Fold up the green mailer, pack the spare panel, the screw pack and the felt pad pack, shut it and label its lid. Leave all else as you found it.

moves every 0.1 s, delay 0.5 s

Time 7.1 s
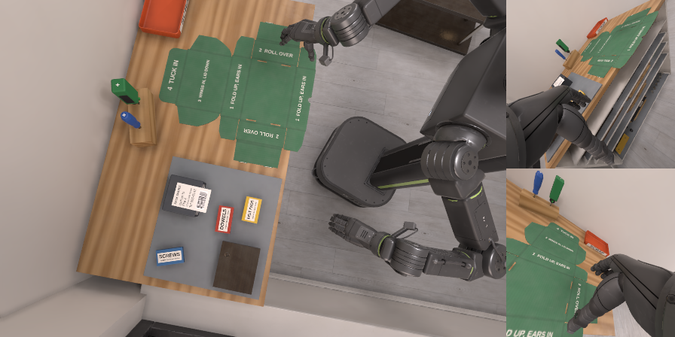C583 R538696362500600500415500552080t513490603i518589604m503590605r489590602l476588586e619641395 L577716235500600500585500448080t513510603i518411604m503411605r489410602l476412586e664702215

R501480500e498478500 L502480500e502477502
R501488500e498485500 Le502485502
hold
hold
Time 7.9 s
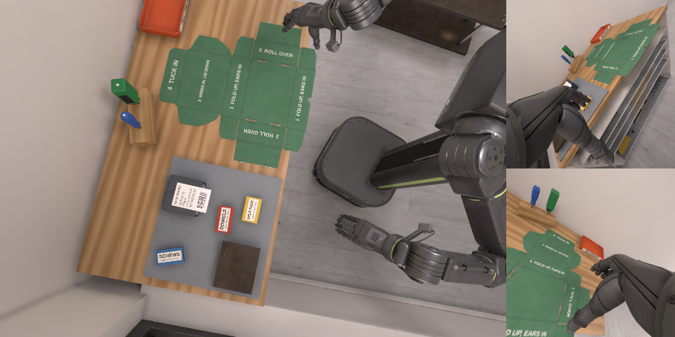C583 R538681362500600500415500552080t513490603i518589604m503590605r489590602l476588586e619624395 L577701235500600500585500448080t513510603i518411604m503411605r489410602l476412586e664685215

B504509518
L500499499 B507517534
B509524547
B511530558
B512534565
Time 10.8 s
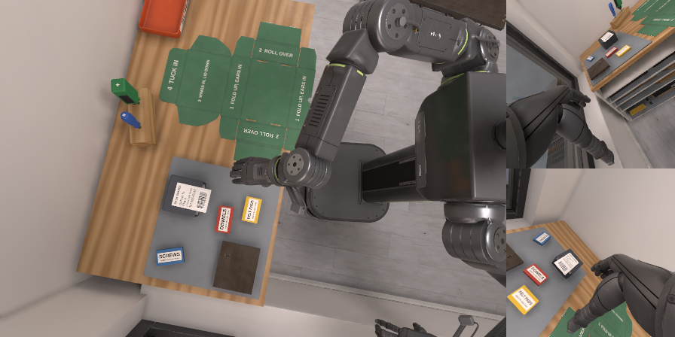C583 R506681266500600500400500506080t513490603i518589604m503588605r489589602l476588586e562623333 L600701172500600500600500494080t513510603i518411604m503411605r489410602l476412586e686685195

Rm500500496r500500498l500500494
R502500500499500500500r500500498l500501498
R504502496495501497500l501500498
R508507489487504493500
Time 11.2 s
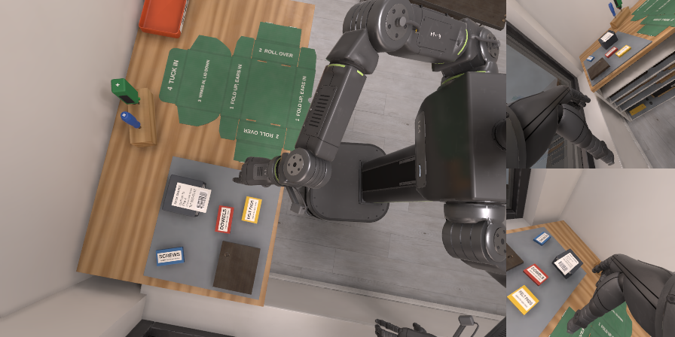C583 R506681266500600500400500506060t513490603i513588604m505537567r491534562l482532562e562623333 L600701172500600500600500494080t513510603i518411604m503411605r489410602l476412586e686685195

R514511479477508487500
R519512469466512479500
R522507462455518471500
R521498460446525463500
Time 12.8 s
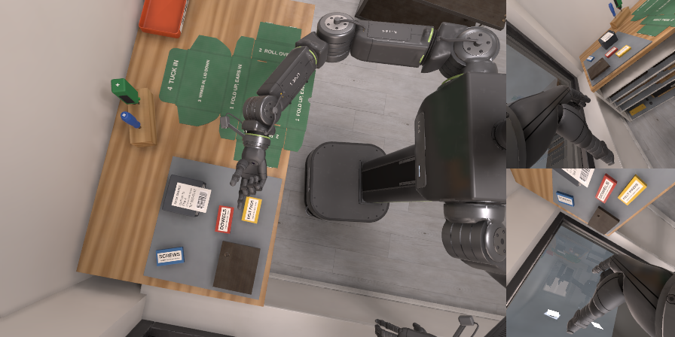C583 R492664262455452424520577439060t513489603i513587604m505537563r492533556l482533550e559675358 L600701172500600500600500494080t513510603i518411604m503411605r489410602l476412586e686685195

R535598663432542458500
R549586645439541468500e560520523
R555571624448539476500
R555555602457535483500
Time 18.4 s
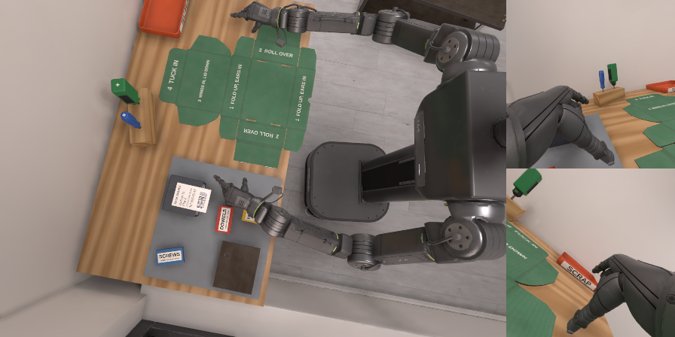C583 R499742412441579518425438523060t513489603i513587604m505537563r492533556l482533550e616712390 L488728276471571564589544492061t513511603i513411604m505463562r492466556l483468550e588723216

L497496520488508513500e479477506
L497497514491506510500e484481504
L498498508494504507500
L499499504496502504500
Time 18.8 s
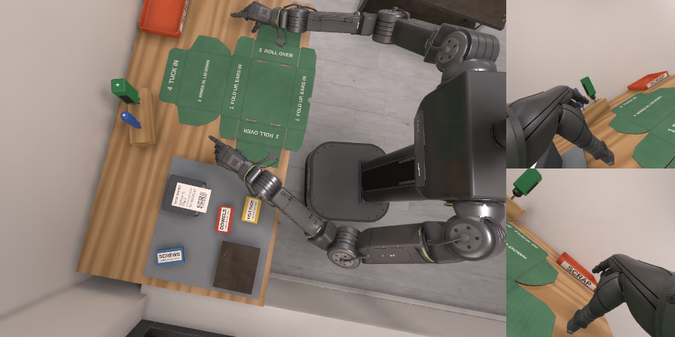C583 R499741412441579518425438523060t513489603i513587604m505537563r492533556l482533550e616712390 L483725300465577553575557466061t513511603i513411604m505463562r492466556l483468550e572713220

hold
hold
hold
hold
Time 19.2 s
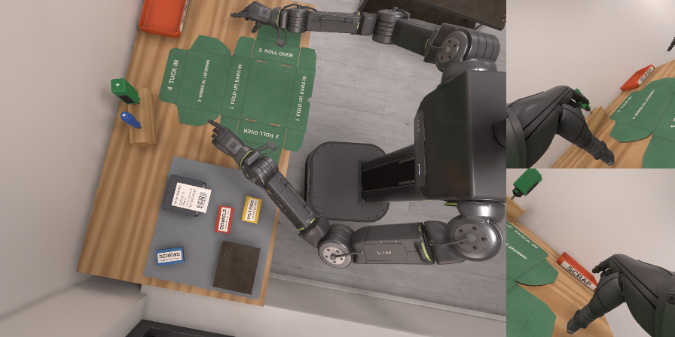C583 R499741412441579518425438523060t513489603i513587604m505537563r492533556l482533550e616712390 L481724309457579544561561450061t513511603i513411604m505463562r492466556l483468550e565705223

hold
L502499498
L503498498
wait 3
R500510501 L501514499
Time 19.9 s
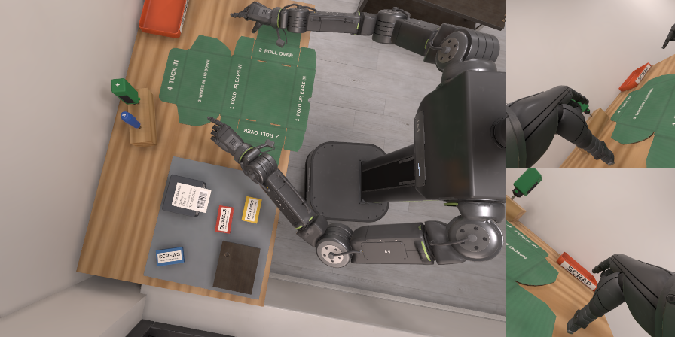C583 R499741412441579518425438523060t513489603i513587604m505537563r492533556l482533550e616712390 L480724310455579542558561446061t513511603i513411604m505463562r492466556l483468550e563703223

R500519503 L500530500
R500518502 L500541501
L500543501
L501543501
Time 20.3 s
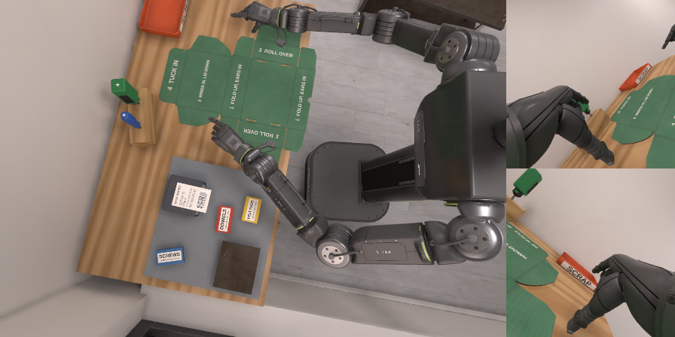C583 R499741412441579518425438523060t513489603i513587604m505537563r492533556l482533550e616712390 L481723310455579542558562446061t513511603i513411604m505463562r492466556l483468550e564704223

L501541501
R501502499 L502531500
R501506499 L501519499500500500500
R501508499 L501512499
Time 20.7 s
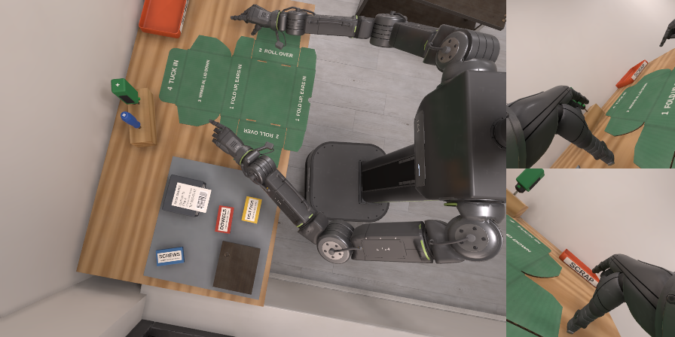C583 R498747413441579518425438523060t513489603i513587604m505537563r492533556l482533550e615713388 L480734310455579542558561446061t513511603i513411604m505463562r492466556l483468550e565706225

R501507499 L501509499
R501505499 L501505499
hold
hold
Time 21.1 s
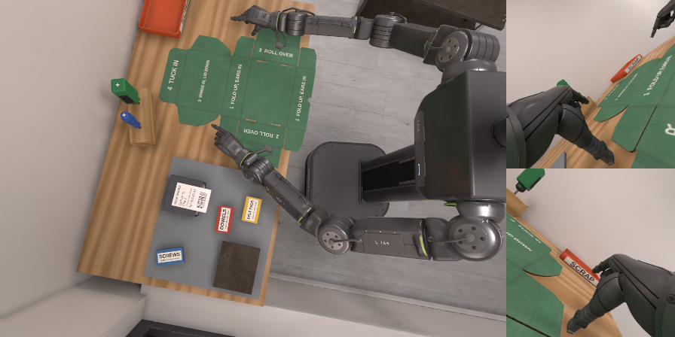C583 R498748413441579518425438523060t513489603i513587604m505537563r492533556l482533550e614714388 L480747311455579542558562446061t513511603i513411604m505463562r492466556l483468550e567708231

hold
R511500494 L512502499t501502499
R522500489t500498499 L524501498t501503499
R532499484e534508498 L534501496
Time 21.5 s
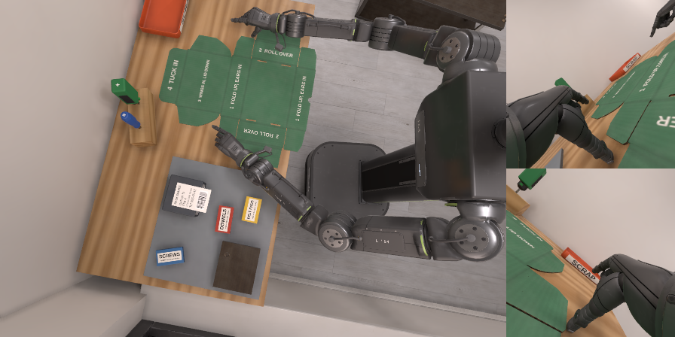C583 R499750413441578518425438523059t513490604i513587604m505537563r492533556l482533550e614715386 L481750311455579542558561446059t512509604i513411604m505463562r492466556l483468550e567708232

R535498483t501494498e536507497 L537500494t503508498
R534498484t501494498 L536500492
R531499487t501495499 L532500490t503508498
R529500487 L529501487t503507498
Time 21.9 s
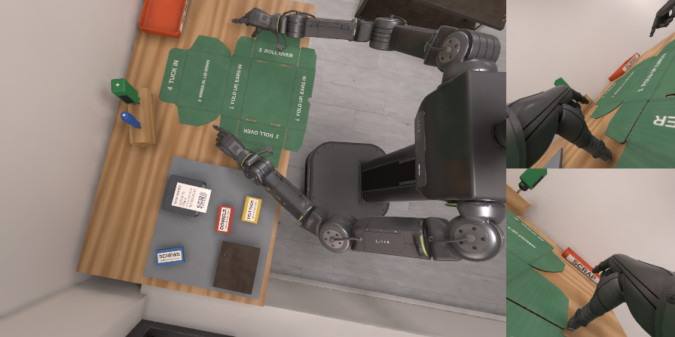C583 R500750412441579518425438523057t512493604i513587604m505537563r492533556l482533550e614715386 L482750311455579541558561446056t510506604i513411604m505463562r492466556l483468550e567709232

R526500487 L526501486t503507498
R518500490 L518501490
L510501494
R503500498 Lt502507497
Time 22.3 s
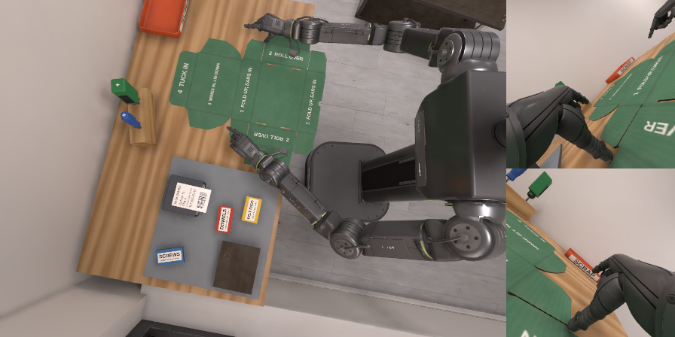C583 R512750407441579518425438523060t513490603i513587604m505537563r492533556l482533550e627718385 L495750309455579542558561446058t512509604i513411604m505463562r492466556l483468550e578718226

Rt501498499
hold
R501498498500500499500 L501499499t500499501i500502501
R502487493500498498500 L501491499t499490501i500508501
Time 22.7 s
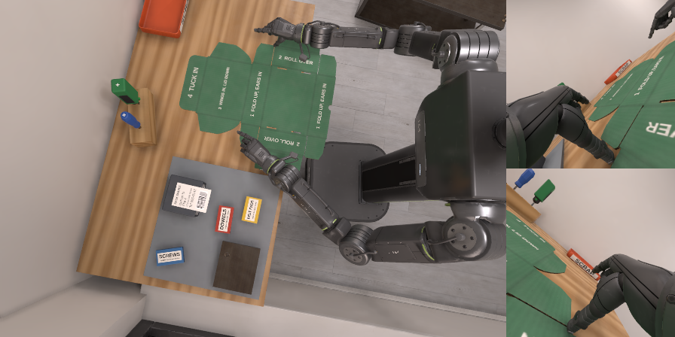C583 R520750404441579518425438523061t513489603i513587604m505537563r492533556l482533550e637719383 L502749305455579542558561446060t513510603i513411604m505463562r492466556l483468550e586723221

R504476487500495495500 L500482499t499486501i500511501
R511479477501491492500t501500500 L499474499t499490502i499508501
R517491469501487488500t500502501 L499472499t500492503i500507501m500500499r500500499l500499499
R521501464501485486500 L499471499t500493501i500508501m499500500r499500500l500499500
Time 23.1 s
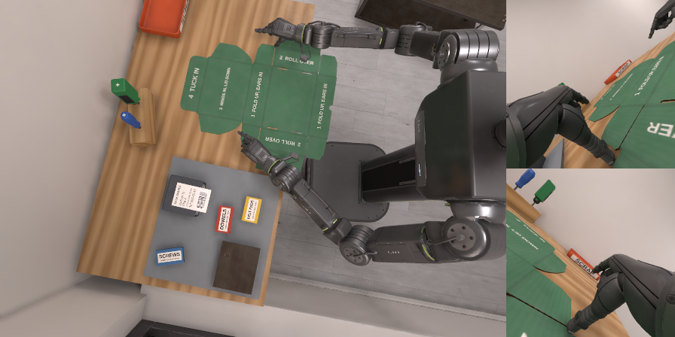C583 R520750404441579518425438523060t513489603i513587604m505537563r492533556l482533550e637719383 L503750305455579542558561446061t514511603i513411604m505463562r492466556l483468550e587723220

R521505463500485486500t499502501 L499473499t500492498i500509499m500500501r499500500
R521506463500485486500 L500481499t500499498i500501499m500500501r500500501
R522506463500485485500 Lt500504498i500495498
R522505463501484485500 Ll500501500
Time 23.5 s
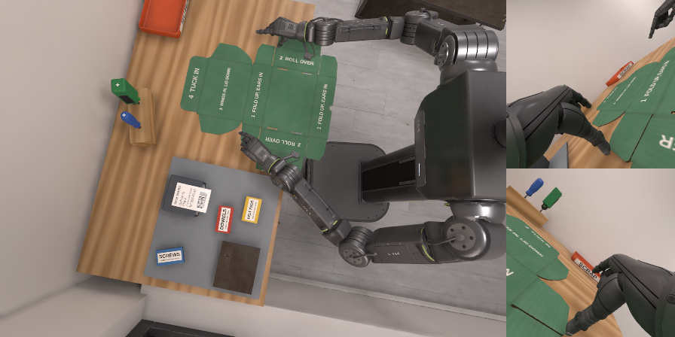C583 R522744398446583514419444517062t514487602i513587604m505537563r492533556l482533550e639713390 L502744305455579542558561446043t513499606i513422606m505463562r492466556l483468550e586723219

R522506463501484485500
R522506463501484486500 L501499499i500499500r500500499
R522506464500485486500
R522506464500485485500
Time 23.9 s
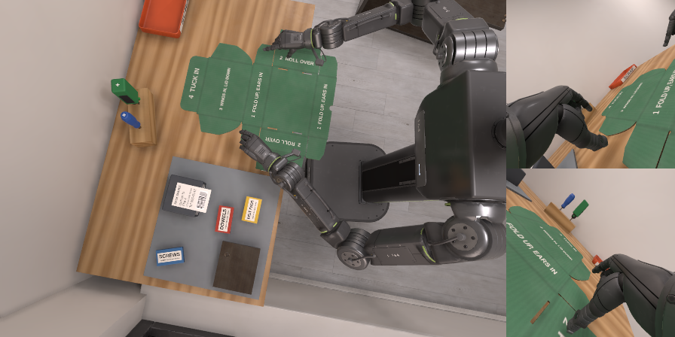C583 R530746385459591507409458501060t513489603i513587604m505537563r492533556l482533550e640701401 L502735305455579542558561446034t513493605i513429606m505463563r491466556l482467550e584721218

R522506463500485485500
R522505463501485485500
R520505465501485486500
R514503475500489491500
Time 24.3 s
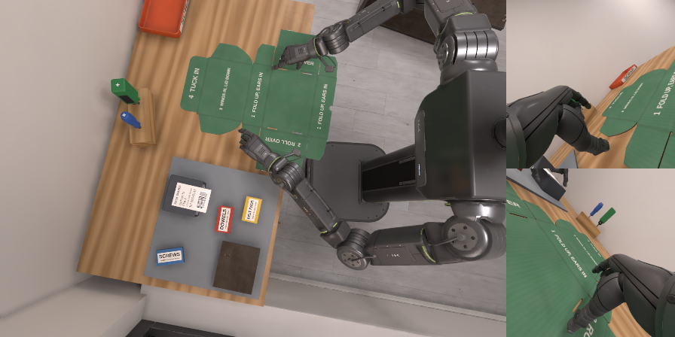C583 R538749372475597502405475483060t513490603i513587604m505537563r492533556l482533550e636690407 L502735305455579542558561446041t513497604i513424605m505463563r492466556l482468550e583721218

hold
hold
hold
hold
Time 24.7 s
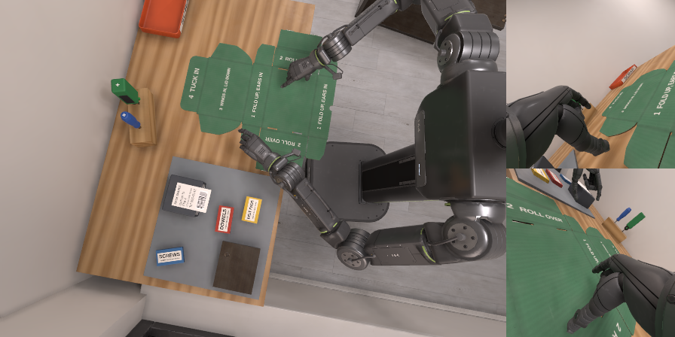C583 R546751360492600500406493466060t513490603i513587604m505537563r492533556l482533550e630686409 L502735305455579542558561446041t513498604i513424605m505463563r492466555l482468550e583721218

R502507499 L501499497501507500500
R504514500 L501499495501514501500
R504517499 L501499493501519501500
R502514500 L501499492501520500500
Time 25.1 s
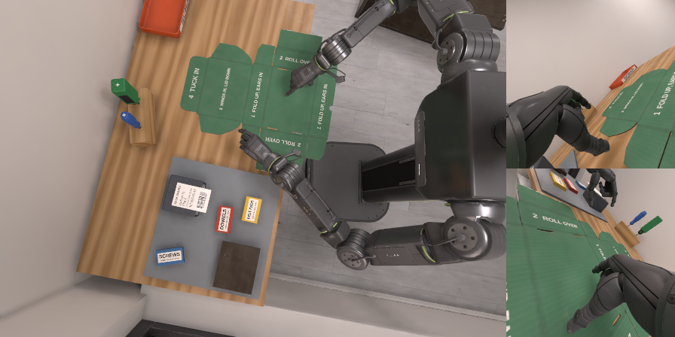C583 R549752355498600499409498459060t513490603i513587604m505537563r492533556l482533550e628687409 L502735305455579542558561446041t513498604i513424605m505463563r492466555l482468550e583721218

R502508499502500505500 L500499491502520500500
R503504499503500511500 L499500488502519500500
R504503499503500514500 L497500485501518500500
R504503500503500516500i500502499 L496499485500517500500
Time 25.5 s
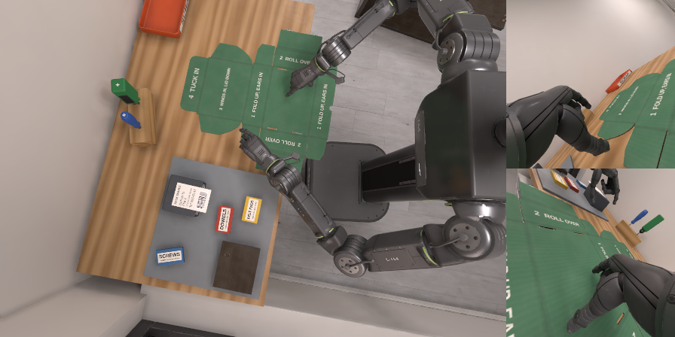C583 R549754355498600499409498459060t513490603i513587604m505537563r492533556l482533550e628688408 L502735305458578545553562442041t513498604i513424605m505463563r492466555l482468550e580717214

R504503500503500516500 L498498489499513500500
R504503500503500516500t501502501i501503499 L500501495
R503503500502500511500t501503501 L501512498
Ri501504499 L501524500
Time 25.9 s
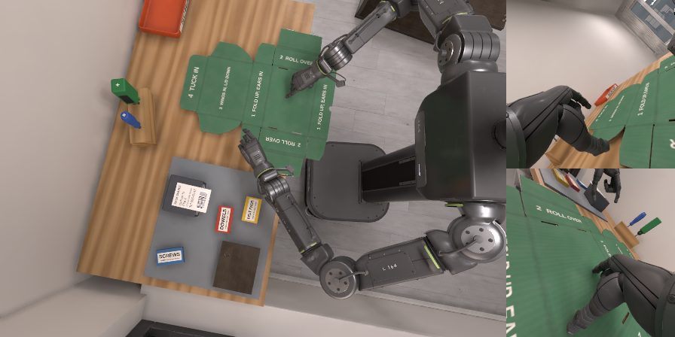C583 R550757355491600501409492459061t512488603i513588604m505537563r492533556l482533550e630690407 L503735304471576557535565432041t513497604i513424605m505463563r492466555l482468550e563694205

L501532503
L501532507
L504523517
L505510525
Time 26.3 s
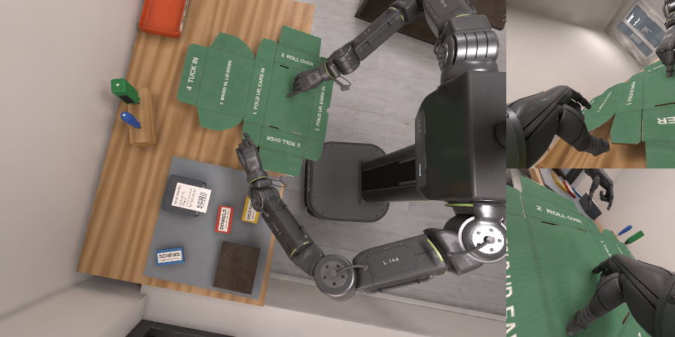C583 R550757355473596504412477458061t512488603i512588604m505537563r492533556l482533550e638694405 L502735300478577561525564428041t513497604i513424605m505463563r492466555l482468550e555677208

R500503500499500500500t502503501 L502497522
R499503501499500499500 L499487515
R499503500499500498500 L500480508498500499500
R499503500499500497500t502503501i501500500 L504475506496500498500
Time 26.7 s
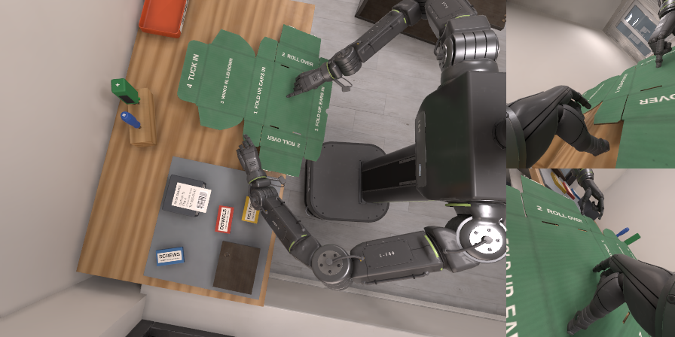C583 R551757355470595505413475458062t512489603i513590603m505537563r492533556l482533550e641695404 L503746302479577561525564428041t513497604i513424605m505463563r492466555l482468550e555683212

R499503500499500496500 L506473510494500498500t500499500
R498503501499500494500 L507475517494500498500
R498503501498500491500i500499500 L505481526493500498500
R498503501497500488500t502504501 L503489532493500498500
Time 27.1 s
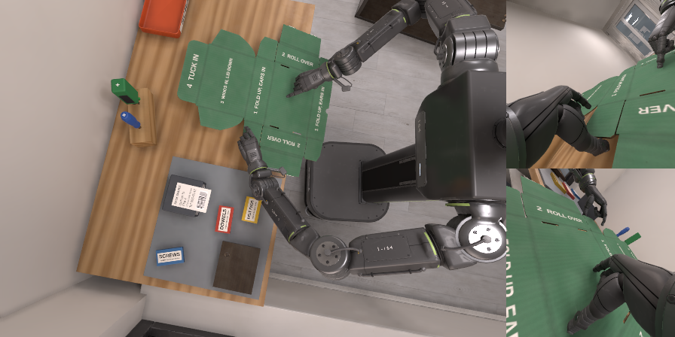C583 R551757355471596504412476458062t512489603i513590603m505537563r492533556l482533550e640695404 L503745309479577560525564427041t513498604i513424605m505463563r492466555l482468550e555686217

R498503501497500487500 L501498538493500498500t500498500
R498503501497500487500i501499501 L500505541494500498500t500498501
R498503501498500489500i501498501 L501509541494500498500
R499503500498500492500t503505502 L503512539494500498500t501498501
